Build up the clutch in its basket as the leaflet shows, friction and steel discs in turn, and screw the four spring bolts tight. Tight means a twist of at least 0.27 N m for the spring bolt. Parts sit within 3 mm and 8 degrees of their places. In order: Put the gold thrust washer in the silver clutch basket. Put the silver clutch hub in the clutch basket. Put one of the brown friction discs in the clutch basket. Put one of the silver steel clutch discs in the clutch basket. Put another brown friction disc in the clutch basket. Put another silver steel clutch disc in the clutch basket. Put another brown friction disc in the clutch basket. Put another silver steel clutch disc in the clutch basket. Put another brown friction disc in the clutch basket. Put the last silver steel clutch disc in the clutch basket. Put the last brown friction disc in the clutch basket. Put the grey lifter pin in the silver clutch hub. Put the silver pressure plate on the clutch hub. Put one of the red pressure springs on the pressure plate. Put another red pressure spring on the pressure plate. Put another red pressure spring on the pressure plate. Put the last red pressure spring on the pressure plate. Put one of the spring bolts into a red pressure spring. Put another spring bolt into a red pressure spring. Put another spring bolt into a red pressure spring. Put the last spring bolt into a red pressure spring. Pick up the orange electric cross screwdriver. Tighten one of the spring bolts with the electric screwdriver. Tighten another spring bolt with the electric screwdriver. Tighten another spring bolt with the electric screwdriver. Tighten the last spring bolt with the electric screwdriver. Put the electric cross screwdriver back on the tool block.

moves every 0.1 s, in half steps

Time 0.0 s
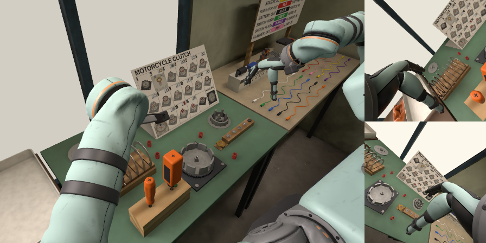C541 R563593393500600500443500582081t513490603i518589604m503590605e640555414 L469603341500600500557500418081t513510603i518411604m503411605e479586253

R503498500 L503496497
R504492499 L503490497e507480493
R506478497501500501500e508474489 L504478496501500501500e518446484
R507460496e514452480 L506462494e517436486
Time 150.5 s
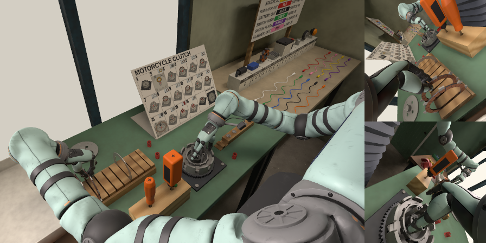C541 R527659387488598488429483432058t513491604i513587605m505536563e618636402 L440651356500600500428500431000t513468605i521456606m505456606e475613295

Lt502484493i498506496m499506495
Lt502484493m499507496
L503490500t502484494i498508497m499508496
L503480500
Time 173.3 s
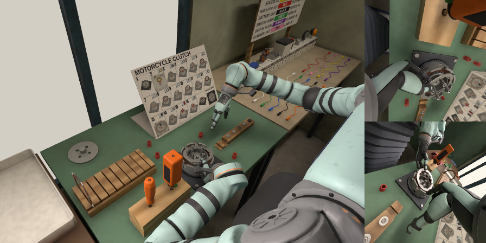C541 R547653424500600500434500425058t513491604i513587605m505536563e627618419 L528661379477515596497401515000t512468605i520456605m505457604e491634288

L500498500t500501500i500498500m500498500
Lt500501500i500497500m500497500
Lt500502500i500497500m500495501
Lt500507500i499491500m501488502
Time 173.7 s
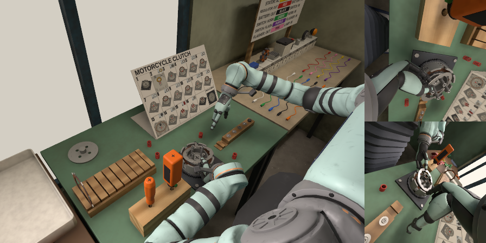C541 R547653424500600500434500425058t513491604i513587605m505536563e627618419 L528661379477515596497401515003t512470605i519453605m505457603e491634288

Li500492500m501486502
Lt501504500m501484503
Lm501482504
Li501498500m501481505
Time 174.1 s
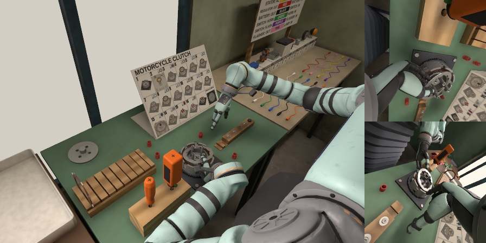C541 R547652424500600500434500425058t513491604i513587605m505536563e627618419 L528660379477515596497401515013t513475605i519446605m505453602e491634289

Lm500480505
L505498476m500479505
L512488436m500478505
L515472427m500488502
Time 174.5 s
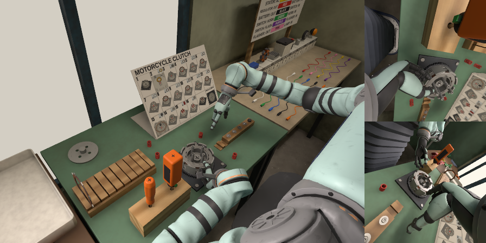C541 R546653424500600500434499425058t513491604i513587605m505536563e627618419 L529659370477516596497401515024t513475605i520445605m505433607e491635284

L511458447m500506500
L505464474m500512499
L503482490m500512498
L502494499m500507498
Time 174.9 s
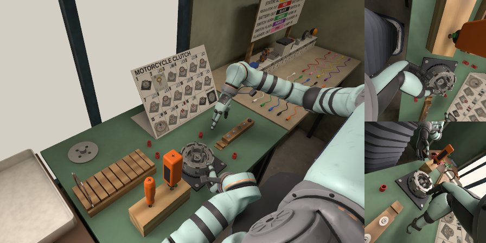C541 R547652424500600500434500425058t513491604i513587605m505536563e627618419 L531653365477515596497401515018t513475605i520445605m505443606e491635279

hold
hold
R485496479498502501500 L490478507501494494500m500501500
R465496459497504502500 L476456518499488488500
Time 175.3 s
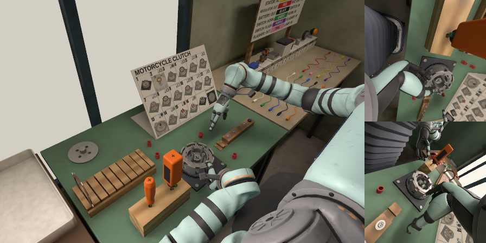C541 R544653421499600499433498425058t513491604i513587605m505536563e626619418 L529650367474516595493401515017t513475605i520445605m505445605e491635280

R446496440494504505500 L463438530497482482500
R434498427492504509500 L454424539496476478500e510498547
R431498424492506509500 L451418541495474476500
R432496421492506509500 L451416541495474476500
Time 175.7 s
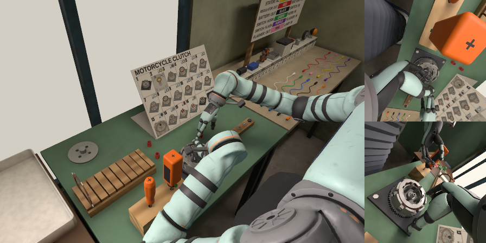C541 R529653405494600493431491428058t513491604i513587605m505536563e617625414 L518634376462525589474405516017t513475605i520445605m505446605e492634290

R432496421492506509500 L452416543495476476500
R437498425493506508500 L451418541495476476500
R454506444495504506500 L450418540495474476500
R475514469496504505500 L449418538495472476500e475432561
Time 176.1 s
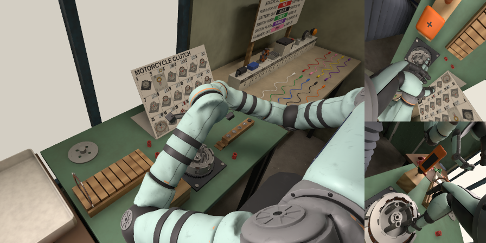C541 R517654392489599488429484432058t513491604i513587605m505536563e607630407 L506617385451537579454412513017t513475605i520445605m505446605e489624306

R490512487 L441424534494470472500e473430547
R499506496 L435434526492466469500e468430531
Re498506494 L430450512492464466500
L426466500492464466500
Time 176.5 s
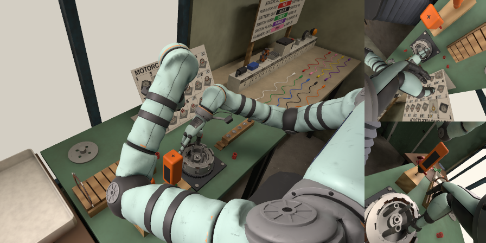C541 R516656391488599488428483432058t513491604i513587605m505536563e606631404 L490605389444555562431428503017t513475605i520445605m505446605e482609313

L424484489492464466500
L426498480491464464500
L427510475491464464500
L427518469491464464500e485500473
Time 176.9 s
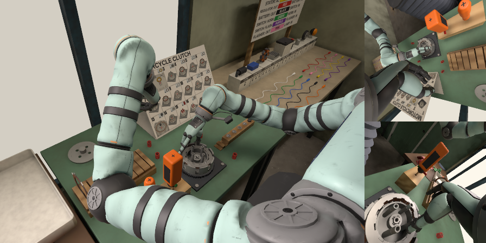C541 R516655391488599488428483432058t513491604i513587605m505536563e606632404 L473606384448574542415449485017t513475605i520445605m505446605e475603308

L427528462489464466500e487506470
L428536456489466466500e487508465
L431544454491466467500e489512466
L435552449489466468500e493516463
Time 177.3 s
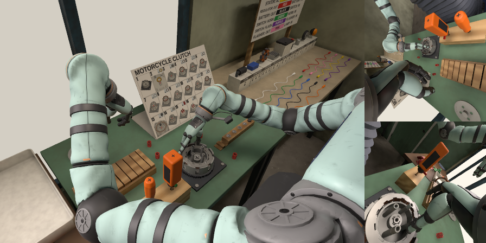C541 R516655391488599488428483432058t513491604i513587605m505536563e607632404 L458617374462590523411471465017t513475605i520445605m505446605e473605300

L438556446489468468500e495516464
L442560446490470470500e497516470
L444562444490470473500
L444562444490470473500
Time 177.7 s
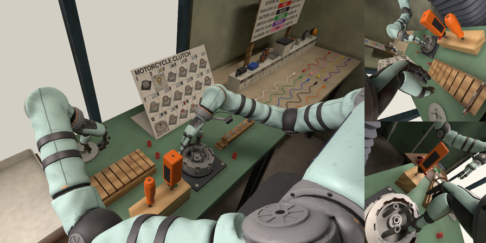C541 R516655391488599488428483432058t513491604i513587605m505536563e607632404 L445631361481598509417489446017t513475605i520445605m505446605e472608293

L444560444489470471500
L446556448490472473500
L461540461494480482500
L479522478496488491500
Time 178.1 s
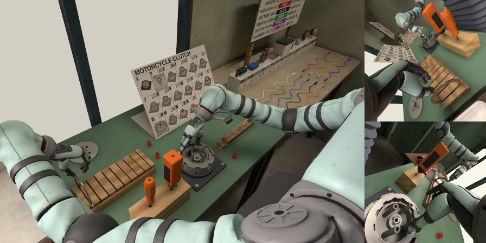C541 R516655391488599488428483432058t513491604i513587605m505536563e606632404 L435643351499600501427500432017t513475605i520445605m505446605e471607290

R504496499 L493508490
L499500496498498501500
hold
L503496500500500500500
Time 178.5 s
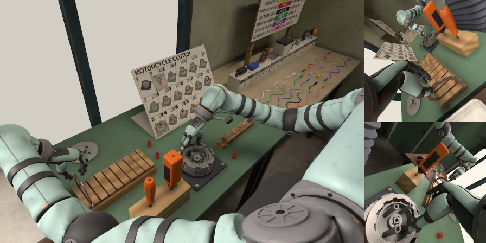C541 R516655391488599488428483432058t513491604i513587605m505536563e607632404 L434644350500600500428500430017t513475605i520445605m505446605e470607291

hold
hold
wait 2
R503498500 L506496498
R504498502 L507496500
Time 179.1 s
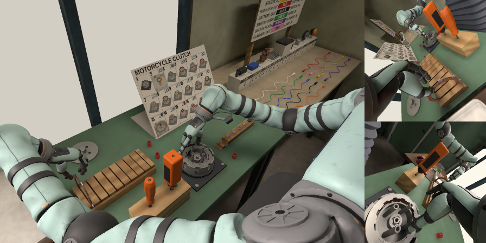C541 R516655391488599488428483432058t513491604i513587605m505536563e607632404 L434644351500600500428500431017t513475605i520445605m505446605e471607291

hold
hold
hold
R504510499
